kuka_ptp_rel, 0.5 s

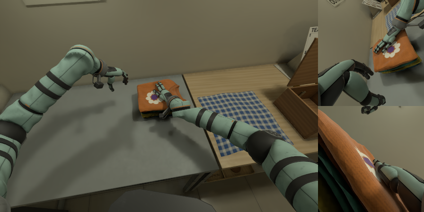R joints 59 16 -68 66 6 -37 81, 608 69 36, 40 23 -89, 78 43 46, 25, tips 47 87 63, 22 120 81, 4 128 86. L joints 42 52 -22 100 85 -86 20, 550 256 167, 7 9 -99, -79 62 0, 52, tips 12 -7 105, 18 -72 105, 3 -72 105. Torso joints 274. Base. Head 8 46. Camera 122 13 596, 62 10 -78, 14 -99 -1

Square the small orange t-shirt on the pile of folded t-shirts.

R: PTP_REL {A1 3.34, A2 0.25, A3 -1.53, A4 4.98, A5 6.27, A6 -5.96, A7 -0.24}
R: GRIP(24.4)
R: SET_thumb({thumb_x -1.0, thumb_y 1.0, thumb_z 0.1})
L: PTP_REL {A1 -0.06, A2 -0.05, A3 0.00, A4 -0.09, A5 -0.05, A6 0.08, A7 -0.11}
